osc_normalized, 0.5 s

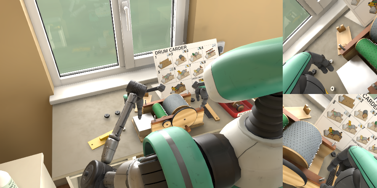R 476 -158 999, 0 -1 -100, 100 -5 0, 17, tips 15 25 124, 15 69 125, 6 43 74, -10 40 66, -22 39 60. L 522 141 999, -1 1 -100, -100 10 1, 61, tips 15 -7 124, 24 -80 125, 6 -86 125, -10 -40 66, -21 -40 59. Base. Camera -215 331 1655, 77 -22 -59, -31 -95 -5

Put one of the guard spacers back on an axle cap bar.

[-0.004, -0.164, 0.105, 0.000, 0.000, 0.000, 0.65, 0.000, 0.000, 0.000, 0.000, 0.000, 0.000, 0.000, 0.000, 0.000, 0.000, 0.000, 0.000, 0.000, 0.000, 0.000, 0.237, 0.349, -0.181, 0.002, 0.007, -0.124, 0.32, -0.001, -0.056, 0.000, 0.000, 0.048, 0.000, 0.006, 0.081, 0.000, 0.000, 0.000, 0.000, 0.000, 0.000, 0.000, 0.000, 0.000, 0.000]
